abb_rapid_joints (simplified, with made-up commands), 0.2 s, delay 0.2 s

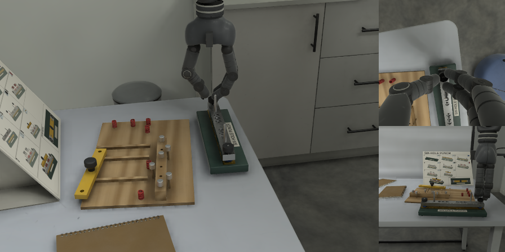R joints 114 26 -120 106 -66 16 -23, 742 -98 80, 0 0 -100, -98 -18 0, 6, tips 0 -15 176, 15 14 178, -15 12 176. Torso joints 452. Camera 504 907 553, 25 -84 -48, -96 -26 -3
MoveAbsJ [114.1,26.1,-119.7,106.1,-66.4,15.7,-22.9], v10, fine, tool0;
g_MoveTo 5.9;
Set_thumb [0.0,-15.5,176.4];
Set_index [15.2,14.1,178.3];
Set_middle [-15.2,11.7,176.1];
Set_torso [451.6];

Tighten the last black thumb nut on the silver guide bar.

MoveAbsJ [115.3,25.9,-120.8,106.6,-65.2,16.2,-38.2], v30, fine, tool0;
g_MoveTo 8.9;
Set_thumb [0.0,-15.7,176.4];
Set_index [15.2,14.4,178.6];
Set_middle [-15.2,16.5,179.9];
